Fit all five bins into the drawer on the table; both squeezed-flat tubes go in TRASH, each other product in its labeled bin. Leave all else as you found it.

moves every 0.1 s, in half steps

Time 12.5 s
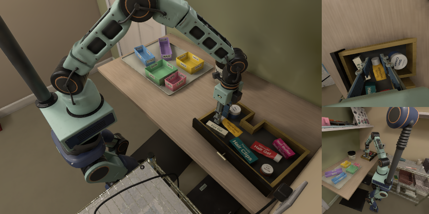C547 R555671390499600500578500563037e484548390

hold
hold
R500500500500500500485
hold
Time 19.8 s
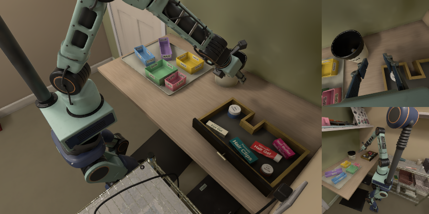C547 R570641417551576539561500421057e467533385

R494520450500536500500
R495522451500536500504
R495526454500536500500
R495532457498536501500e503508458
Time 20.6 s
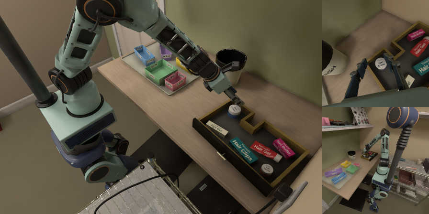C547 R569652401563577511518500402061e467537366

R498536476500530500500
R500528482500522500500
R499516490500514500500
R499506496
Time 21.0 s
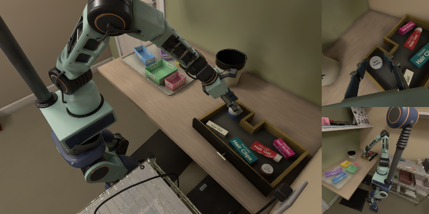C547 R568658396564577499499500400061e471542362

R500502500500502500500
hold
R500500500
R499502498
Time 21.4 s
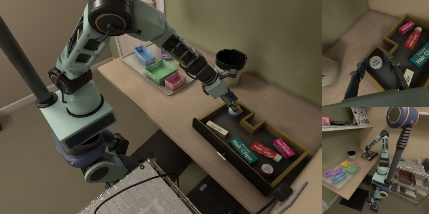C547 R568658396564577499499500400061e471542362

R499512498
R500522500
R501528502
R500526500
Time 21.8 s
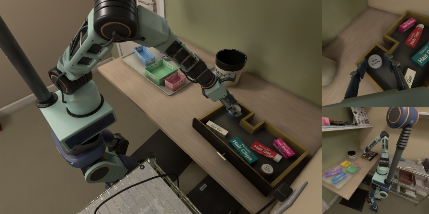C547 R568662396564577499499500400061e474545360

R500522500
R500516500
R500508500
hold
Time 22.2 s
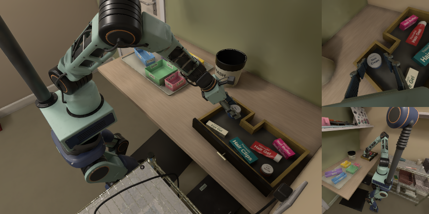C547 R568666396564576499499500400061e476548359

hold
R500500500501500502482
hold
hold
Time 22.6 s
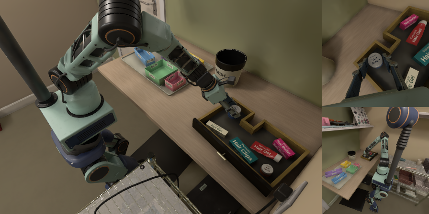C547 R568666396564577500499500400048e476548359

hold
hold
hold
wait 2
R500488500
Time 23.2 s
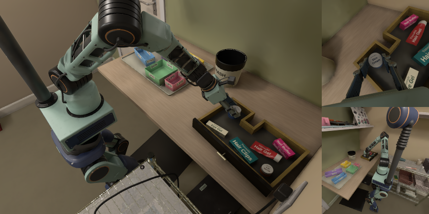C547 R568666396564577500499500400047e476548359

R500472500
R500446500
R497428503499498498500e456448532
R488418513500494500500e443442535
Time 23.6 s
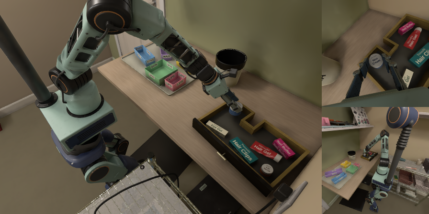C547 R568656396564577500500500400048e469540364

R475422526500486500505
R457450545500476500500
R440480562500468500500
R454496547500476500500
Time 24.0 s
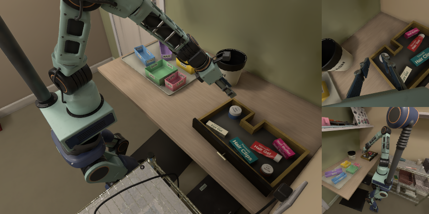C547 R559644406564576510516500401043e457530370

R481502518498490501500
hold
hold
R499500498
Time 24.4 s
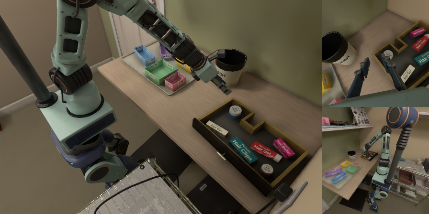C547 R557644408563577513521499402043e456529371

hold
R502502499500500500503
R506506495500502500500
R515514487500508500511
